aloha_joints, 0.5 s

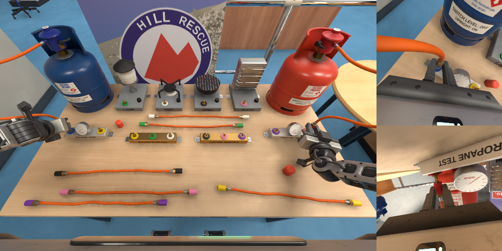R joints 35 65 -93 79 -52 -55 -30, 475 -503 808, 92 -34 -22, 34 94 0, 17. L joints 38 74 -76 88 20 -29 81, 477 503 813, 64 23 -73, 34 -94 0, 17. Torso joints 460. Base. Head 0 54. Camera 113 0 1323, 58 0 -81, 0 -100 0
[0.669, 1.291, -1.320, 1.536, 0.350, -0.511, 1.408, 0.15, 0.611, 1.130, -1.618, 1.374, -0.909, -0.958, -0.522, 0.16, 0.460, 0.000, 0.000, 0.000, 0.001, 0.949]

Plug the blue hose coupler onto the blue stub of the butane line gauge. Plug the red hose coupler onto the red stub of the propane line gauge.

[0.660, 1.271, -1.319, 1.508, 0.339, -0.501, 1.413, 0.00, 0.604, 1.106, -1.618, 1.338, -0.917, -0.954, -0.507, 0.00, 0.460, 0.000, 0.000, 0.000, 0.000, 0.948]
